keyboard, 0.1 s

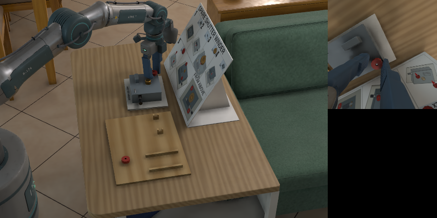R -50 1175 1753, 0 100 1, 60 -1 80, 34. Base. Camera 1239, -1 61 79, 100 2 0

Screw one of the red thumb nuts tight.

> d1 w1 z7
